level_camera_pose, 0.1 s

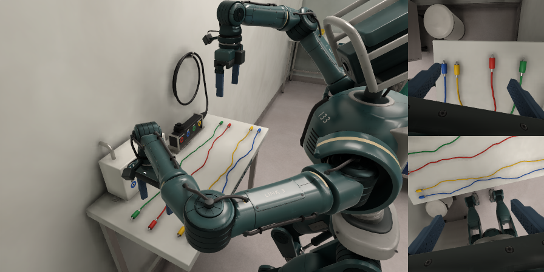R 72 284 727, 0 100 0, 47 0 88, 110. L -146 539 477, 4 97 -24, -76 18 63, 110. Base. Camera 1508, -1 55 84, 100 1 0
R518571432500600500547500588110 L464635369504597476424518563110 B500500500

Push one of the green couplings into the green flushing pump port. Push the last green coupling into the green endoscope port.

L461631375492594467418513555110
